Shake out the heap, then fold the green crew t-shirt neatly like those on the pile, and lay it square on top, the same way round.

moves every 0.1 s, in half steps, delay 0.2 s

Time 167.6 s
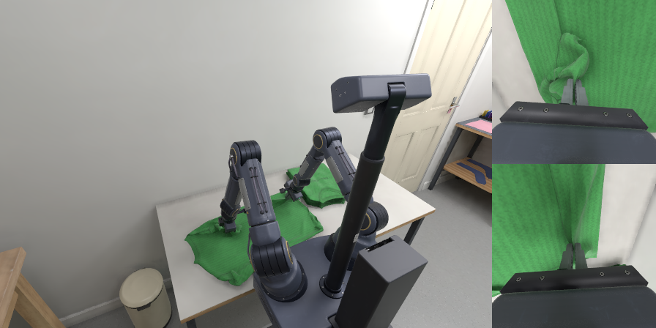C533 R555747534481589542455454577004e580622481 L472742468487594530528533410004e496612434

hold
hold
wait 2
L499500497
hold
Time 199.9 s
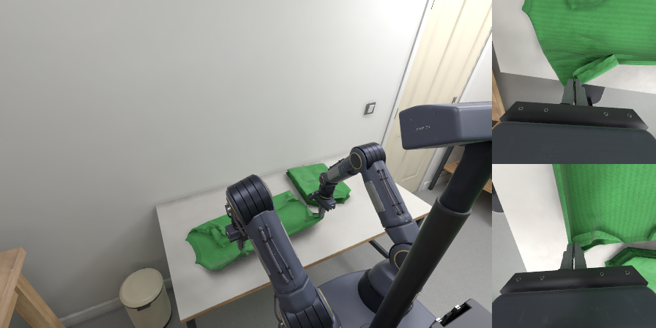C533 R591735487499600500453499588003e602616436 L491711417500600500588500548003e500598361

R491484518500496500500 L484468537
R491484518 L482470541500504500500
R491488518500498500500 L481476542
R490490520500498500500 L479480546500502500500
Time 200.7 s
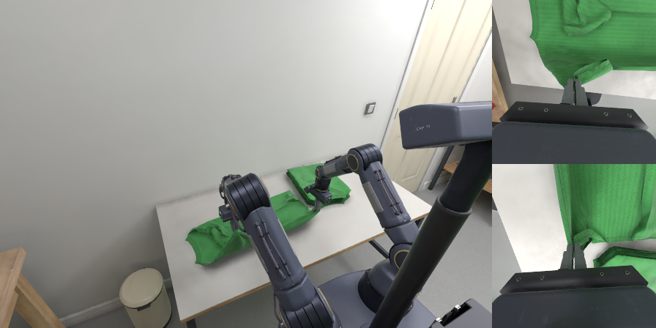C533 R587730494500600500451500587003e600618437 L484701434500600500589500545003e498601368

R488500519497500498500 L477506545500504500500
R488502519497500498500 L476508546502504501500
R490504520 L477510545502504501500
R488504519497500498500 L475510544502504501500
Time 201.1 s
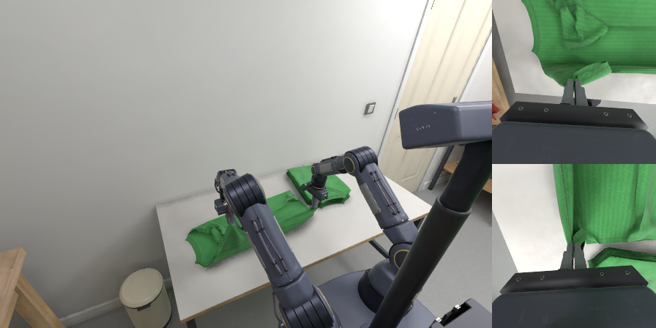C533 R585730498501600498451503587003e598623440 L478702443500600500591500542003e496607376

R489504517 L475512544500504500500
R489506517496500500500 L475514544500504500500
R491508518496500500500 L476518542503506502500
R492510516497500498500 L476522542507506504500
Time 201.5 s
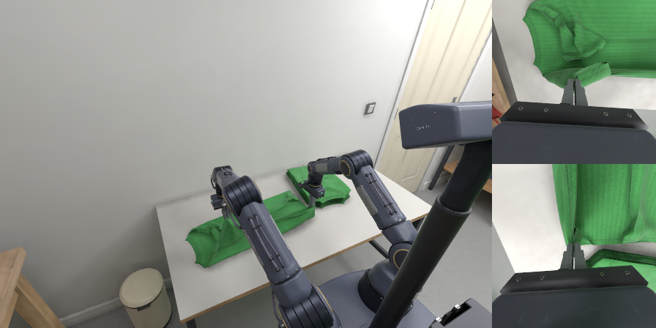C533 R582732503502600495451505587003e597628443 L473704453500600500592500540003e495615383

R492510514497500498500 L477528540507506504500
R493512512497500498500 L479532537507506504500
R493514512497500498500 L481536535507508504500
R494516510497500498500 L482538533508508505500
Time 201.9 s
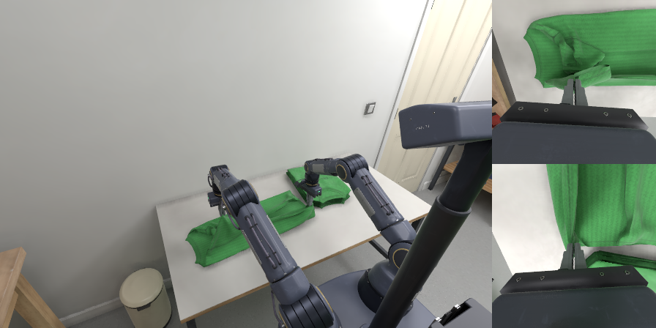C533 R580734506504600492451509587003e596634446 L468709462498600503593500536003e493624390

R494516510496500500500 L484538530508506503500
R496516510 L486542527508506503500
R496516507497500498500 L487544525508506505500
R497518505497500498500 L488546523508506505500
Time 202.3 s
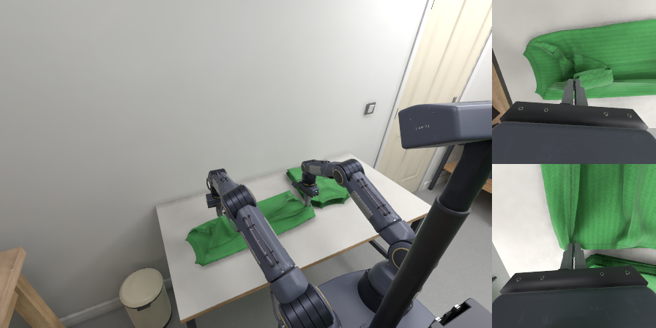C533 R579737509505599489451512586003e595642448 L464717469496600508595501532003e492632395

R497520505497500498500 L488546519508506505500
R498520503 L489546517508506505500
R497520501498498499500 L492548514508508505500
R499518502498500499500 L493548512508508505500
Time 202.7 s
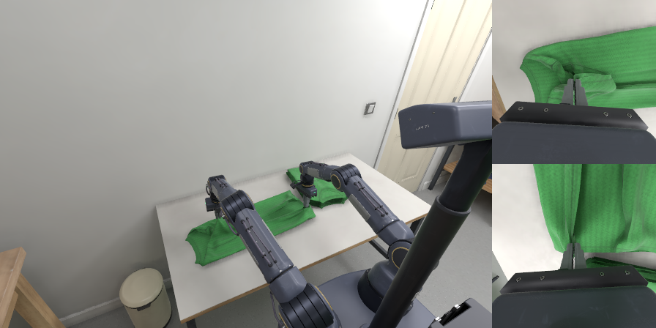C533 R578741511506599487451515586003e595649451 L461727475494599513596502527003e491640398

R500516500497500498500 L495540508508504505500
R500510500 L498530503507502504500
R501504498 L500514500503502502500
hold
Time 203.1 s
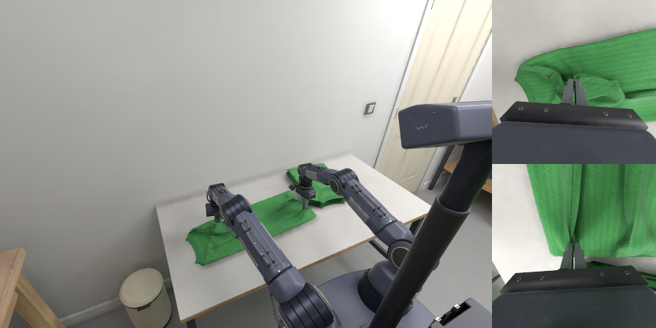C533 R577746512507599485451517586003e595655452 L459737478491598519597505523003e490646400

hold
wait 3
L501496498
hold
hold
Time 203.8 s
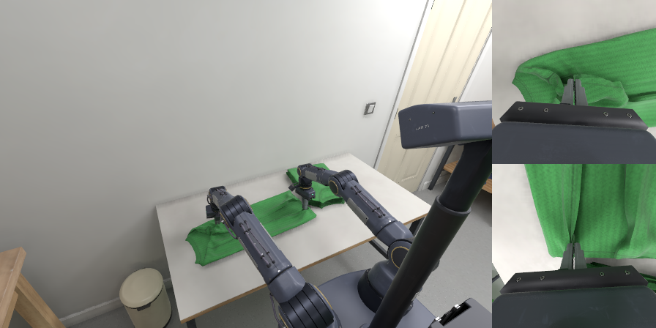C533 R577746512507599485451517586003e595656452 L459739478490597521597505523003e490646400

hold
L503490495498500499500
L505480492497498498500
R502496497 L508466486497498498500
R502494497 L510460480495496497500
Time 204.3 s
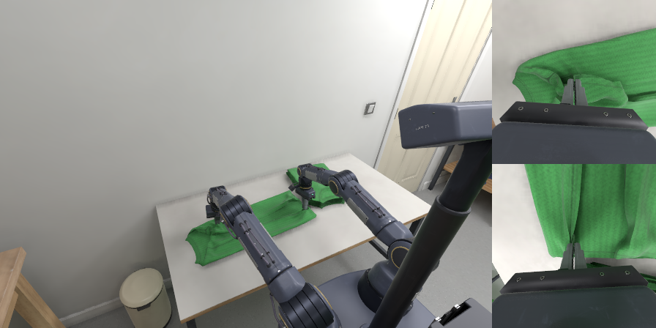C533 R577746512507599485451517586003e595656452 L459739478490597520597505523003e490646400

R500494496 L510456476495496497500
R500494496 L511458474493496496500
L512458472493496496500
R502494497 L514460473493496496500
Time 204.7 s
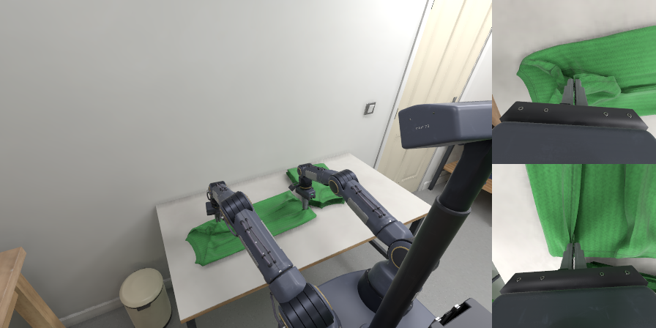C533 R577746512507599485451517586003e595656452 L461731475492598517597504525003e490640398

L516462470493496496500
R502494497 L516464470495496497500
R503496495 L517466466495494497500
R503494495 L517468466495496497500e498472480
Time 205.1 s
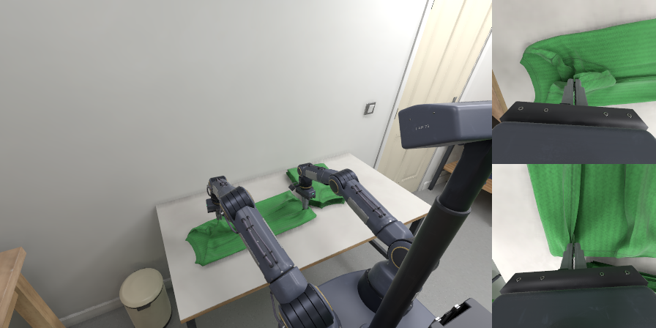C533 R577745512507599485451517586003e595655452 L464723469494599512596502528003e491632394

L518470464495496497500e499472478
L518472464494496499500e503472480
R502498497 L515480472494496499500
L511490483
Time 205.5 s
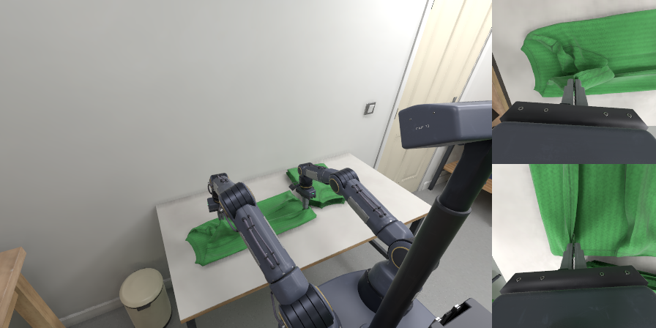C533 R578744511507599485451517586003e595654452 L467717463496600509595501531003e491625389

L499510502
R499500497 L488524519502504501500
R498502499 L483532527503504502500
R501502498 L483532527504504500500
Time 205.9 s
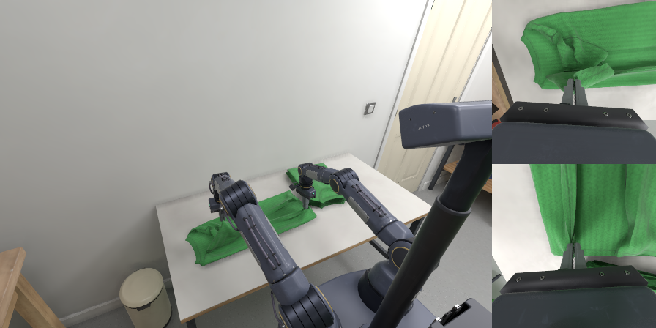C533 R578744511507599485451517586003e595654452 L469715460497600506595501533003e492622388

R502502497 L484534525504504500500
R501502498 L486536522503504502500
R501504498 L489538521505502503500
R501504498 L490538520505502503500
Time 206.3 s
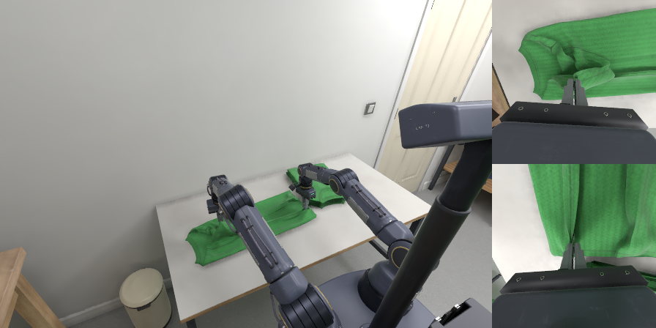C533 R577745511507599485451517586003e595654452 L465722465497600508595501530003e490630393

R501504498 L492540516507504504500
R501504498 L493542515507504504500
R501506498 L493544512505502503500
R501506498 L494540510505502503500
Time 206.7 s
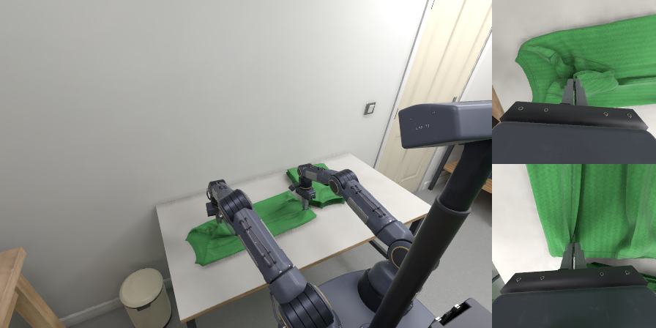C533 R577746512507599485451517586003e595656452 L463730470495599511596502528003e489637396

R502504497 L496534507505502503500
R502502497 L498524503503502502500
L500512500502502501500
hold
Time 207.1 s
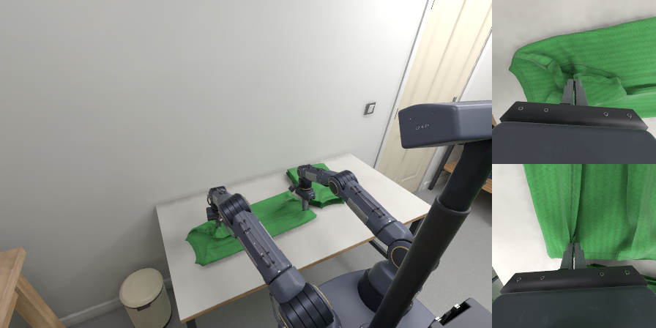C533 R577748512507599485451517586003e595657452 L461739472493599515596503526003e489643398

hold
hold
L497498508503502502500
L494498517507502504500
L492500521508502505500
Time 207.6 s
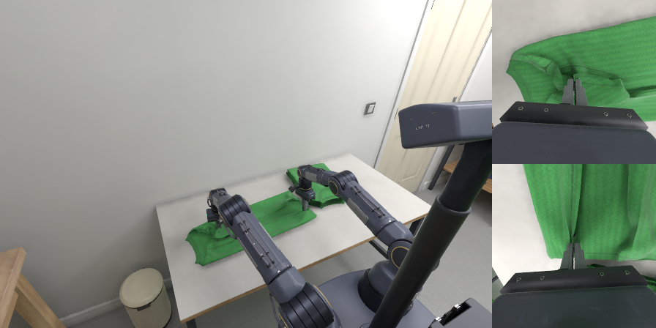C533 R577748512507599485451517586003e595657452 L461741473493598516597503525003e489644398

L493500519510504504500
L493498519510504504500
L493498519508504505500
L495498511507502504500
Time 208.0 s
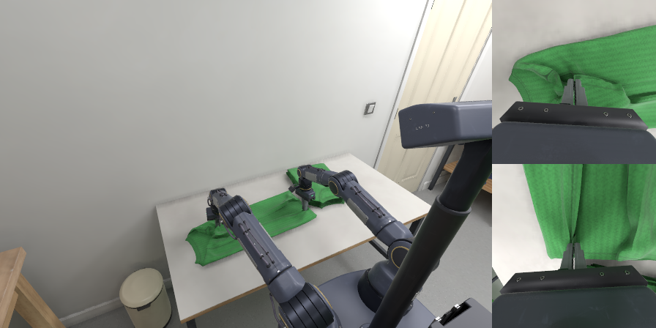C533 R577748512507599485451517586003e595657452 L459741477490597521597505524003e489646399

hold
L501498498
hold
hold
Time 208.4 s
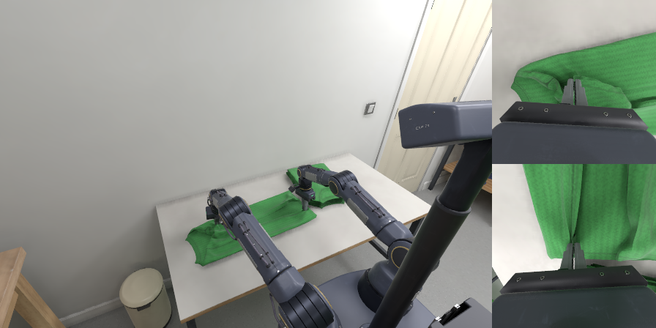C533 R577748512507599485451517586003e595657452 L458741480488596526597506523003e489647399

R502498497500500500514 L501500498500500500514
R502496497500500500531 L501502498500500500530
hold
R499494497500500500537 L502500497500500500529
R500492496 L502496497
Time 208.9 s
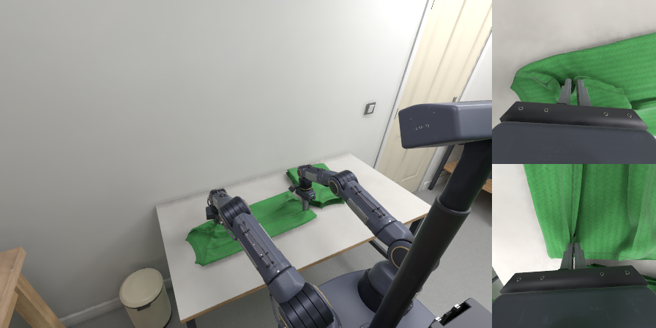C533 R577748512507599485451517586003e595657452 L458742480488596525597506523018e489647400

R501490498500500500526 L501494498500500500505
R502488497 L501488498
R501486498 L501486498
hold
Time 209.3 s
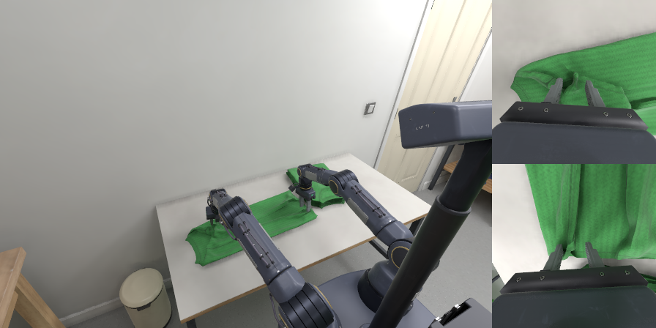C533 R577746512507599485451517586044e595656452 L458741480488596525597506523044e489647400

R501494498
hold
hold
R501482498502502501504 L500480496498500499504
R499464497503502502500 L501462494497500498500
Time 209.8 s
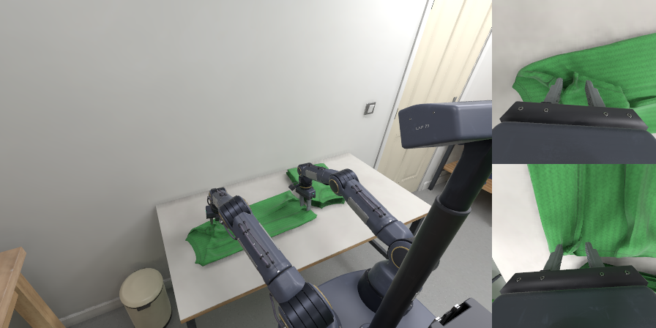C533 R577745512507599484451517586044e595655452 L458740480488596525597506523044e489646399

R499442494507504504500e493446484 L500438488494500499500
R498428492508506503500 L501428484492500497500
R496418491509512501500 L495420478490500496500
R493420484508516503504 L491426473489500495503
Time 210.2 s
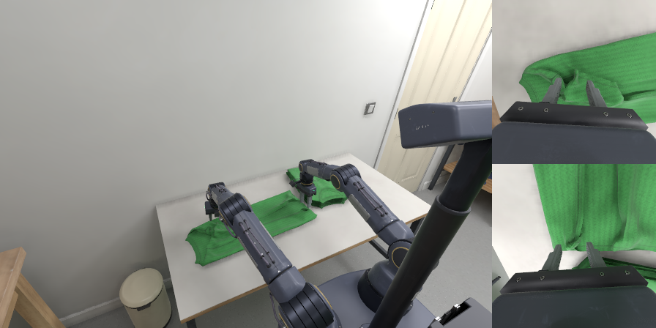C533 R577737511505599488453513587048e594648450 L458731479489597522597505522048e489643398

R489422476508520503500 L481430467487500494500
R482426465508522503500 L476434459488500493500
R475434456506522501500 L467442451490500494500
R472440450504522500500 L462450448489500495500
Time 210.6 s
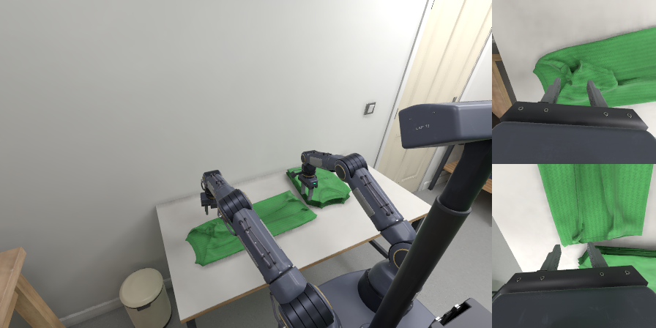C533 R575720508503600493464507593052e594632444 L455716473493599514597504522051e489636395

R469446448504522500500 L457456445489500495500
R465452443504520500503 L456462442489500495503
R464456437504520500500 L453464440490500496500
R465460438504518500500e483460444 L454472441490500496500
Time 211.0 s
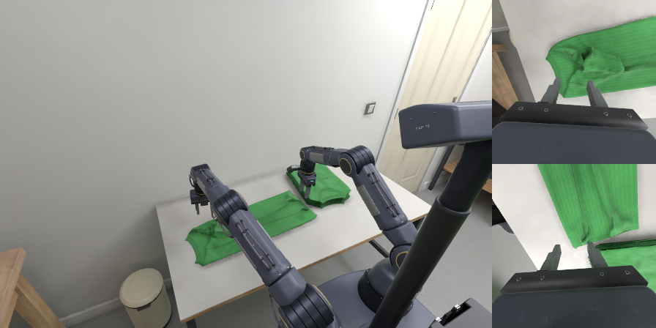C533 R569709498501600497479503598052e592618434 L447706462497600507598501522051e486633390

R471470449503514502500e484470454 L460480451492500497500
R480480464502510501500e490482470 L473488464
R491492480 L488494481498500499500
R500496493 L498498492498500499500
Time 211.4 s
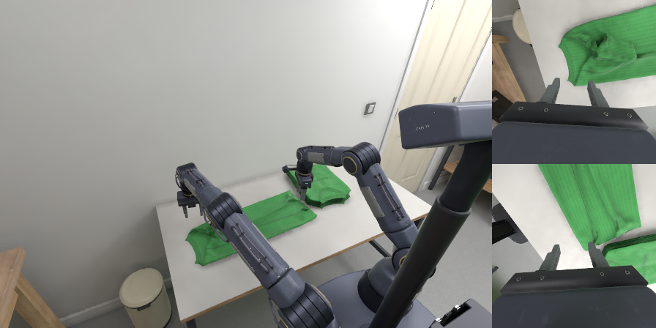C533 R562701487500600500491500600055e590609422 L438701452500600501598500522054e481632386

hold
hold
hold
hold
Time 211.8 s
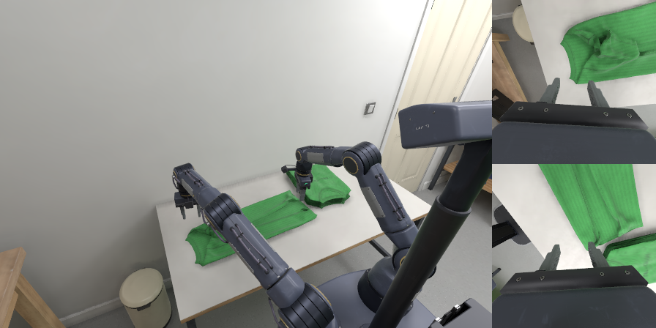C533 R561701485500600500492500600055e589608420 L437701450500600500598500522054e480632385

hold
L504498498
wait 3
B501498503
B505492513
B510483528
B516474544
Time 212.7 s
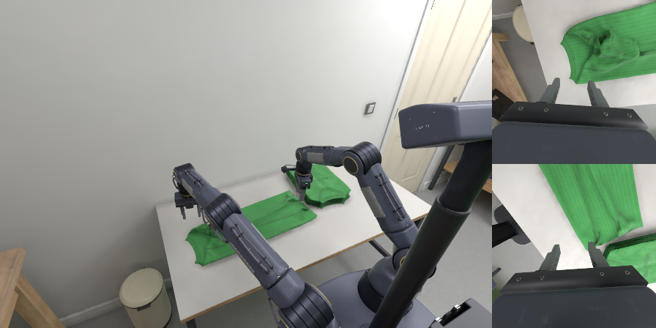C533 R560701485500600500492500600055e589608420 L437701450500600500598500522054e481632385

B521466556
R503500499 B525461565
B528457573
B530456576
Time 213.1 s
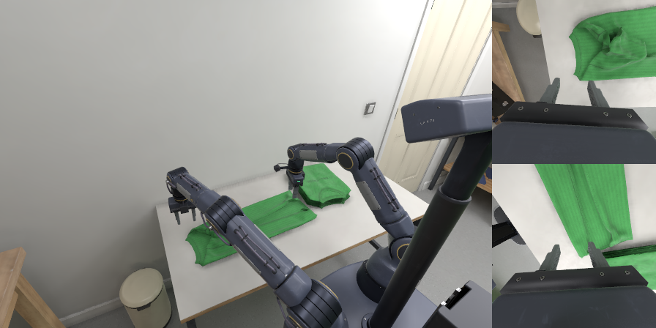C533 R551701491500600500480500598055e586608430 L431701442500600500594500533054e482632383

B529457575
B528458573
B525461566
B521467555
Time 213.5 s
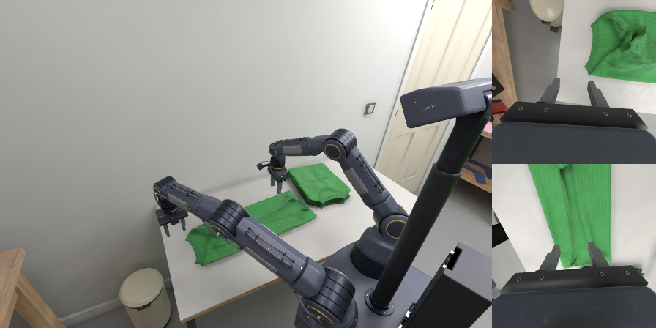C533 R530701498500600500460500592055e578608446 L424701425500600500585500552054e486632378

B516475543
B510484528
B504492514
hold
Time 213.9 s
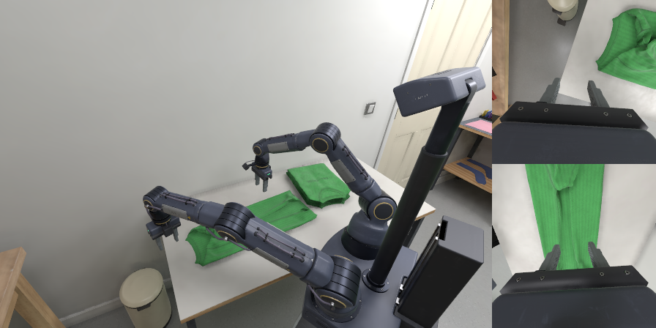C533 R513701501500600500446500584055e569608457 L421701412500600500576500565054e490632375

hold
hold
hold
hold
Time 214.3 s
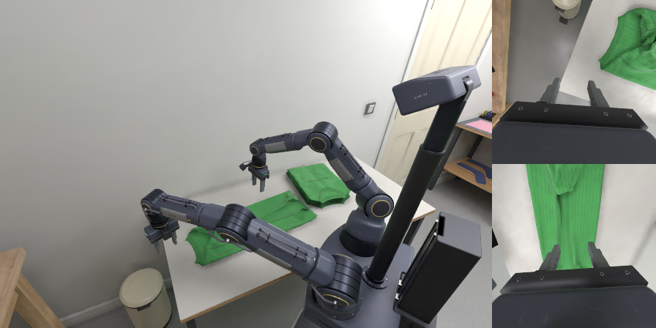C533 R511701500500600500443500582055e568607458 L420701409500600500574500567054e491632374

hold
hold
R509498508500504500500 L522502507
R516500517500510500500 L543506518
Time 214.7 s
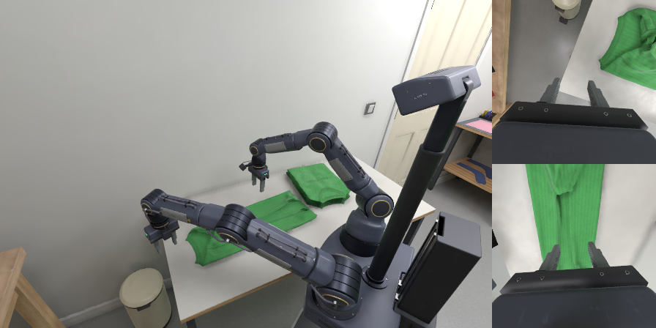C533 R511701501500600500443500583055e568608458 L420701409500600500574500567054e491632374

R526500526500516500500 L569508529500502500500
R532500532500522500503 L587512535500504500500
R533500535500524500500 L593514539
R532500536500524500500 L595516540500502500500
